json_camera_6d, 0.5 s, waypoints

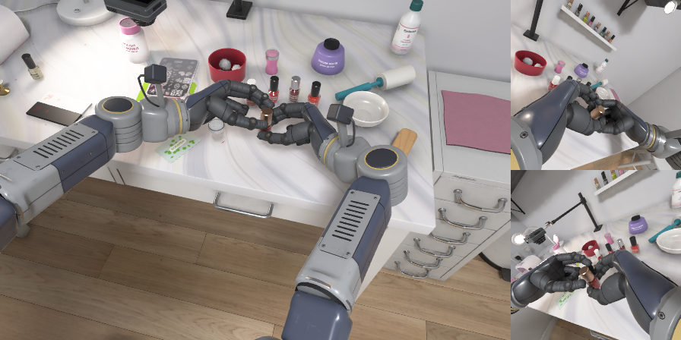R 21 -77 657, -87 6 48, 26 -78 57, 18, tips 15 29 124, 23 63 125, 7 63 125, -11 42 56, -22 41 51. L 13 -97 630, 93 34 12, -21 78 -58, 26, tips 15 -26 125, 24 -67 125, 6 -68 125, -10 -40 66, -21 -39 60. Camera 585, 1 -59 -81
{"right": {"position": [0.021, -0.077, 0.657], "rotation": [-0.408, -0.626, -0.665, 0.264, -0.778, 0.570], "gripper": 0.018, "thumb": [0.015, 0.029, 0.124], "index": [0.023, 0.063, 0.125], "middle": [0.007, 0.063, 0.125], "ring": [-0.011, 0.042, 0.056], "little": [-0.022, 0.041, 0.051]}, "left": {"position": [0.013, -0.097, 0.630], "rotation": [0.292, -0.521, -0.802, -0.210, 0.784, -0.585], "gripper": 0.026, "thumb": [0.015, -0.026, 0.125], "index": [0.024, -0.067, 0.125], "middle": [0.006, -0.068, 0.125], "ring": [-0.010, -0.040, 0.066], "little": [-0.021, -0.039, 0.060]}}

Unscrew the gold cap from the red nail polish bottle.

{"right": {"position": [0.021, -0.077, 0.657], "rotation": [-0.408, -0.625, -0.665, 0.264, -0.778, 0.570], "gripper": 0.004, "thumb": [0.016, 0.041, 0.121], "index": [0.023, 0.058, 0.123], "middle": [0.006, 0.058, 0.123], "ring": [-0.010, 0.042, 0.056], "little": [-0.021, 0.041, 0.052]}, "left": {"position": [0.016, -0.097, 0.631], "rotation": [0.319, -0.518, -0.794, -0.210, 0.778, -0.592], "gripper": 0.023, "thumb": [0.015, -0.029, 0.125], "index": [0.024, -0.065, 0.125], "middle": [0.007, -0.065, 0.126], "ring": [-0.010, -0.040, 0.066], "little": [-0.021, -0.039, 0.060]}}
